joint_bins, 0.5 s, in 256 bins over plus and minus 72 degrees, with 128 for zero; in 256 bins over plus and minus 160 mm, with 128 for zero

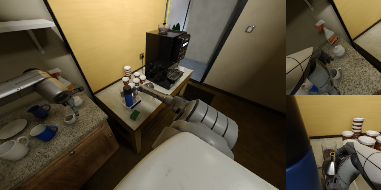R joints 14 46 -11 73 67 -35 24, 671 -532 93, 27 51 -82, 91 -41 4, 59, tips 12 11 134, 25 84 135, 6 88 135, -12 82 131. L joints 88 28 -77 85 -124 77 -101, 658 -62 339, 0 0 -100, -100 0 0, 104, tips 9 10 133, 25 -112 135, 6 -113 135, -11 -113 131. Torso joints 840. Camera 111 -65 792, 47 -54 -69, -75 -66 0

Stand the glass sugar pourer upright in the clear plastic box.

128 127 128 127 128 128 127 108 127 114 133 129 136 130 128 133 130 128 130 128 128 128 128 128 128 128 128 255 128 128 128 128 128 128 128 128 128 128 128 128 128
